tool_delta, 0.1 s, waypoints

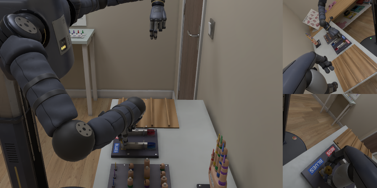R -65 652 900, 0 100 -1, -29 1 96, 17, tips 15 30 124, 24 62 125, 6 63 126, -10 42 56, -22 42 51. L 62 364 1351, 0 100 0, 6 0 100, 30, tips 15 -24 124, 24 -69 125, 7 -69 125, -10 -40 66, -21 -39 60. Camera 699, 0 45 89, 100 0 0

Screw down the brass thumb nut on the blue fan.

R500501499499499527486t502514496i499494498m500492497r499500501l501499501 L500499500500500500501t500500500i500499500m500500500r500500500l500500500
